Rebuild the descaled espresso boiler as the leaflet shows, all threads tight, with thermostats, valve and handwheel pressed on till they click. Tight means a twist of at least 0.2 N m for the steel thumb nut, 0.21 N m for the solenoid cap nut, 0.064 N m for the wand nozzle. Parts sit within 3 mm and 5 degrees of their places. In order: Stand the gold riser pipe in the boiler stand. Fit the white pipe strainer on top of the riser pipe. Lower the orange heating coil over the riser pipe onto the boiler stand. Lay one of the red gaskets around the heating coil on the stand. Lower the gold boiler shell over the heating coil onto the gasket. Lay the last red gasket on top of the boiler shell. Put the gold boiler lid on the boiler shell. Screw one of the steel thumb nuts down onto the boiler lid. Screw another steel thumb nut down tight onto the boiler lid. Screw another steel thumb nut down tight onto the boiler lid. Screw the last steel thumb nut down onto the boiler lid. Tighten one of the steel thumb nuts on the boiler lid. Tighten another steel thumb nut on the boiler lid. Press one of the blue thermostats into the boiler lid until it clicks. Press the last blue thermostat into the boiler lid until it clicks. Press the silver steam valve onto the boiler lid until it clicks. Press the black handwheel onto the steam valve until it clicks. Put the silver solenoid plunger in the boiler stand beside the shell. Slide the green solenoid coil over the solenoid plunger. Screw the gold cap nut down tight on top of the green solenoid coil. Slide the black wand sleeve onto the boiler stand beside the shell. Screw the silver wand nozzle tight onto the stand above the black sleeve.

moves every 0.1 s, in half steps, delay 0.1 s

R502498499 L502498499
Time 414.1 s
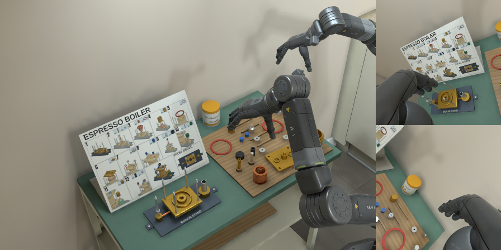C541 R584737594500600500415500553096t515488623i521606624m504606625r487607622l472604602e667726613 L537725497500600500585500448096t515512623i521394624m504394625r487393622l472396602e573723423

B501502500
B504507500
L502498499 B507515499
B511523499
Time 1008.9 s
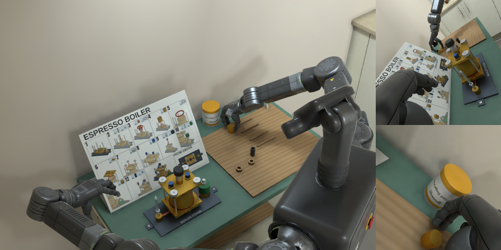C541 R528809596500600500440500580038t515521624i523573625m506574625r490540566l479540559e607720552 L423767464518596521439528426096t515512623i521394624m504394625r487393622l472396602e459733397

hold
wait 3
R498496499
hold
hold
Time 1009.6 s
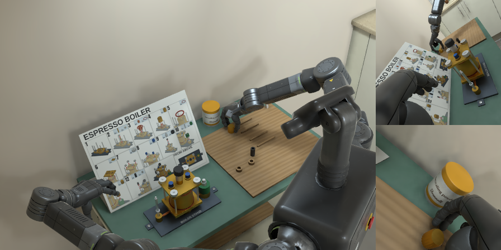C541 R528810596500600500440500580038t515521624i523573625m506574625r490540566l479540559e607721552 L423767464518596521439528426096t515512623i521394624m504394625r487393622l472396602e459733396

R501496498
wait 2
Rt500504500i500495500m500495500
hold
Rt500504500i500495500m500495500
Rt500504500i500495500m500495500
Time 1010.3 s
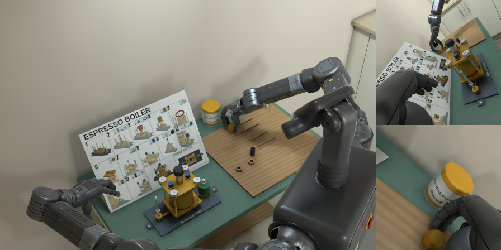C541 R528810596500600500440500580032t515523624i523569625m506570625r490540566l479540559e607721552 L423767464518596521439528426096t515512623i521394624m504394625r487393622l472396602e459733396

Ri500495500m500495500
Rt500503500i500495500m500495500
Rt500499500i500499500m500495500
Rt500501500i500499500m500499500
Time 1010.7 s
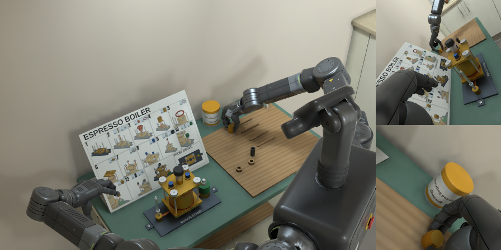C541 R528810596500600500440500580024t515526624i524564626m506564626r490540566l479540559e607721552 L423767464518596521439528426096t515512623i521394624m504394625r487393622l472396602e459733396

Rt500506499i500497499m500499499
Rt501511497i499495498m500497498r500500497l500500497
R501490498t500507499i500497499m500498499
R501478498t501507499i499496499m500497499r500500497
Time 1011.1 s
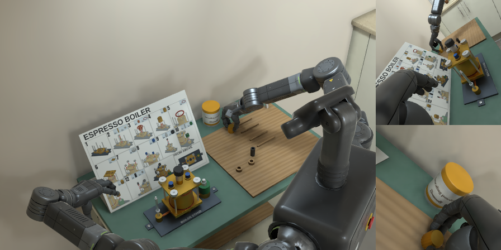C541 R528810596500600500440500580022t515527624i524563625m506564625r490540564l479540558e607721552 L423767464518596521439528426096t515512623i521394624m504394625r487393622l472396602e459733396

R499468497r500500497l501500498
R500466496t501508498i499494499m500495499l501501498
R502472497t500509498r500500497l500501498
Rt500511497m500495498r500500497l500500498
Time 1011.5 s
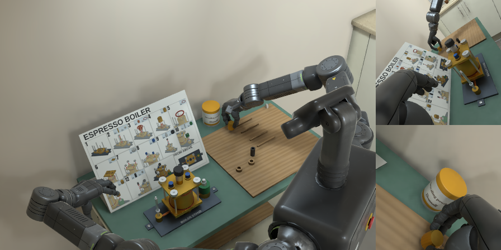C541 R528804596500600500440500580022t515527624i524563626m506563626r490540561l479540555e609719552 L423767464518596521439528426096t515512623i521394624m504394625r487393622l472396602e459733396

Rt500512497i499494498m500495498l500500498
Rt501512497r500501497l500501498
Ri499493498m500494498l500501498
R500494496
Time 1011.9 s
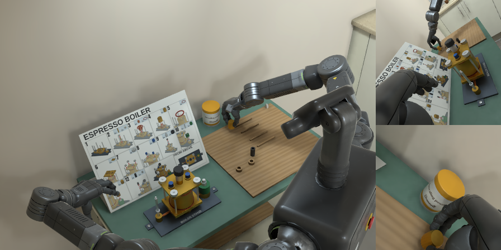C541 R528804596500600500440500580021t515527624i524563626m506563626r490541557l479541552e609718552 L423767464518596521439528426096t515512623i521394624m504394625r487393622l472396602e459733396

R497484489r499501499l500501499
R493472480
R482470451500496500500e503484499
R473476422500492500500
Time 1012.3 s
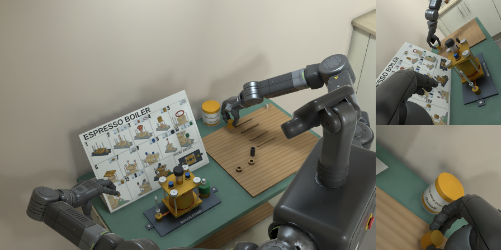C541 R527801593500600500440500580021t515527624i524563626m506563626r490542556l478542551e610718552 L423767464518596521439528426096t515512623i521394624m504394625r487393622l472396602e459733396

R466480402500488500500
R463482396499488502500
R461478395499488502500
R462478393500488500500e473492503
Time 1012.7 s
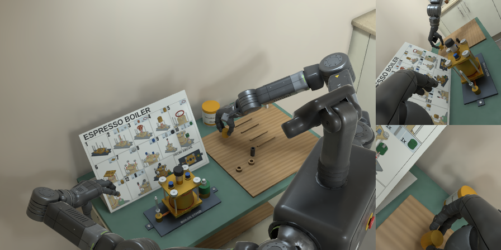C541 R520797574499600500434500575021t515527624i524563626m506563626r490542556l478542551e610716552 L423767464519596521439528426096t515512623i521394624m504394625r487393622l472396602e460733397

R464480394500488500500e464492503
R463480396499490502500e460494502
R463480396499490502500e455492502
R463480396500488500500
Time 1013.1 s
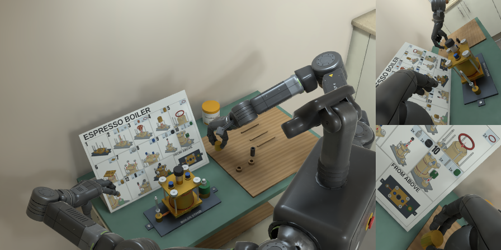C541 R512793552499600500428499570021t515527624i524563626m506563626r490542556l478542551e604715552 L423767464518596521439528426096t515512623i521394624m504394625r487393622l472396602e460733397

R463480396500488500500
R464480394500488500500
R464480394499488502500e427494491
R466482398499488502500e425492487
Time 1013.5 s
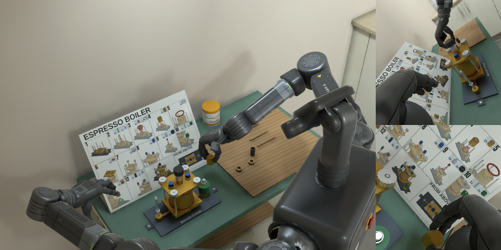C541 R504790531498600500423499563021t515527624i524563626m506563626r490542556l478542551e592715552 L423767464518596521439528426096t515512623i521394624m504394625r487393622l472396602e460733397

R471490414499490502500e433496487
R478500434498494499500
R489508464498496499500
R498514487
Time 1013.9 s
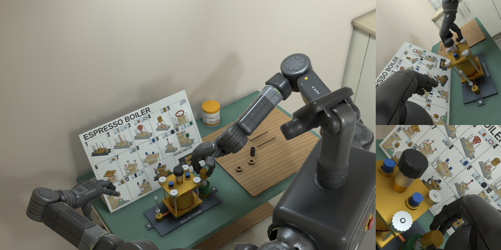C541 R498789515498600499419499559021t515527624i524563626m506563626r490542556l478542551e578714550 L423767464519596522439528426096t515512623i521394624m504394625r487393622l472396602e459734396

R503516499
R502512501
R500506500
hold
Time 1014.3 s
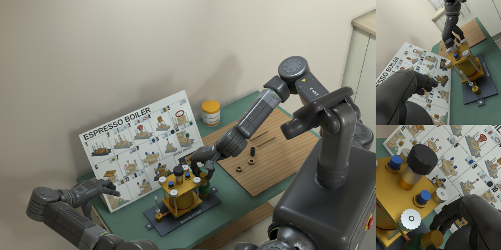C541 R498792515498600499419499558021t515527624i524563626m506563626r490542556l478542551e576716549 L423767464518596522439528426096t515512623i521394624m504394625r487393622l472396602e459734396

hold
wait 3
R504498500
hold
hold
